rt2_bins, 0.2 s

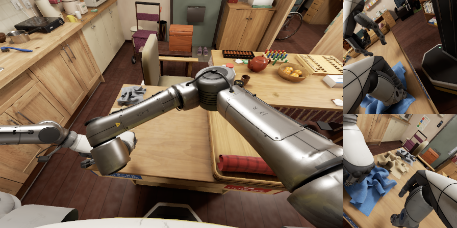R 366 204 87, 0 0 -100, 99 17 0, 28, tips 14 20 134, 16 81 135, 6 47 80, -10 44 71. L 350 350 17, 0 0 -100, -4 100 0, 0, tips 17 -40 135, 18 -55 136, 7 -48 68, -11 -47 60. Base. Camera 131 9 638, 63 4 -77, 7 -100 0

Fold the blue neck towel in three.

0 128 128 128 128 128 128 185 128 128 128 128 128 128 128 128 128 128 128 128 128 129 134 128 127 130 254 128 128 128 128 128 128 128 128 128 128 128 128 128 128 128
